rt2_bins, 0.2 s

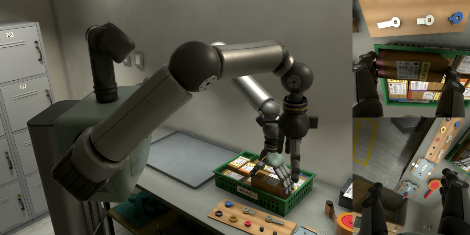R 560 0 397, 0 0 -100, 0 100 0, 126, tips 0 -75 145, 23 74 147, 0 74 147, -23 74 147. L 538 336 112, -1 0 -100, -82 57 1, 126, tips 0 82 141, 23 -79 143, 0 -80 143, -23 -79 143. Base. Camera 430 -842 869, -19 91 -37, 98 18 -7

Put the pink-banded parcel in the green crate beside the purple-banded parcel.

0 128 128 128 128 128 128 0 128 128 128 128 128 128 128 128 128 128 128 128 128 128 120 127 126 128 0 128 128 128 128 128 128 128 128 128 128 128 128 128 128 128
